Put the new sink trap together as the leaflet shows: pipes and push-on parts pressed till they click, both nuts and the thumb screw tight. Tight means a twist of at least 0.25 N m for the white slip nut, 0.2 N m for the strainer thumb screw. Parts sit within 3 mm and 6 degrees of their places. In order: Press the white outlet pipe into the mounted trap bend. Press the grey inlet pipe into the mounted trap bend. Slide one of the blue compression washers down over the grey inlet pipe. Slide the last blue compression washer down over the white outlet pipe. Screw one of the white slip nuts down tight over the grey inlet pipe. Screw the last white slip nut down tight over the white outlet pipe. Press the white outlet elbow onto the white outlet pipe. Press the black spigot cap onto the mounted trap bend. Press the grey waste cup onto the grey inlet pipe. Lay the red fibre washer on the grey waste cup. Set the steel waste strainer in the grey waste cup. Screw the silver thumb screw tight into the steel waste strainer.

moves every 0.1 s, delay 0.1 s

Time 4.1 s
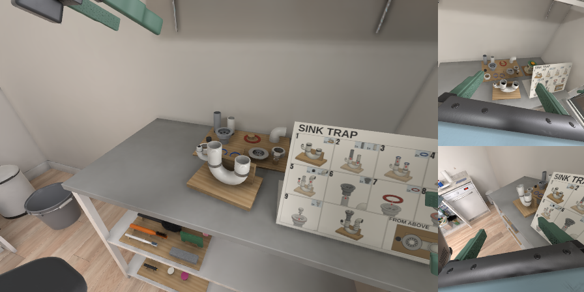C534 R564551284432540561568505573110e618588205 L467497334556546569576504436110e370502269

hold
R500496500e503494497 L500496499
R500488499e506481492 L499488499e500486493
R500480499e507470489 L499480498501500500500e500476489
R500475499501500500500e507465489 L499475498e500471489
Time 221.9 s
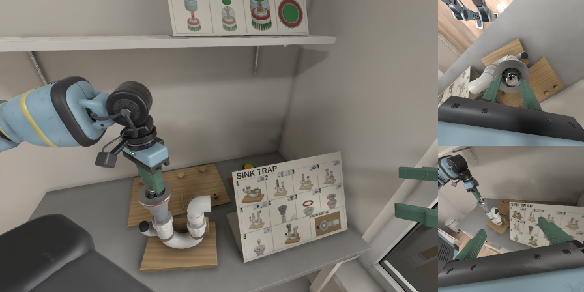C534 R575556305432540561568504573110e629580212 L457582333500600500419500559041e384539312

L524494457
L523496458
L519498464
L515499472
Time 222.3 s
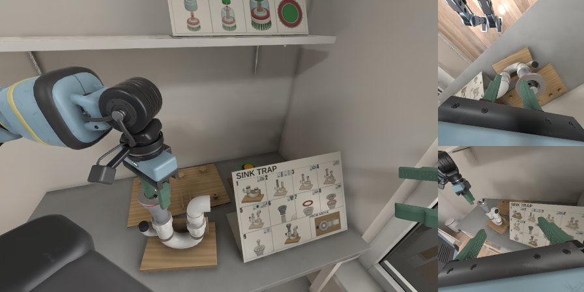C534 R575556304432540561568504573110e629580212 L467578316500600500419500559041e391533317

L508500485
hold
L500500500
hold
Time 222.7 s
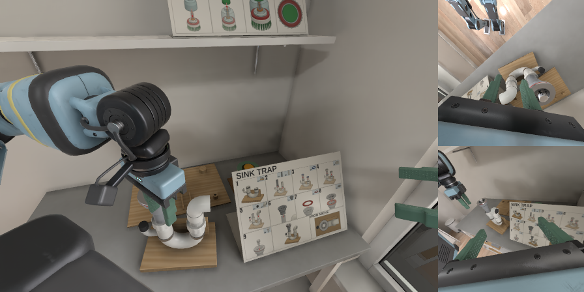C534 R575556304432540561568504573110e629581212 L471578308500600500419500559041e395530320

hold
hold
hold
hold
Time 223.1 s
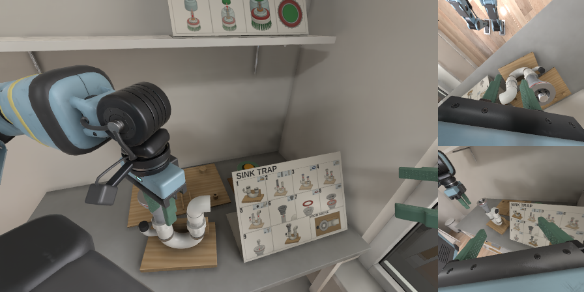C534 R575556304432540561568504573110e629581212 L471578308500600500419500559041e395530320

hold
hold
hold
hold
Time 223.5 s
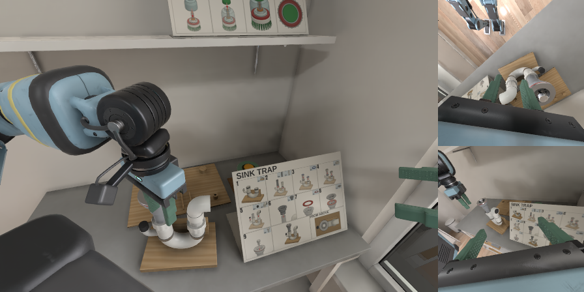C534 R575556304432540561568504573110e629581212 L471578308500600500419500559041e395530320

done
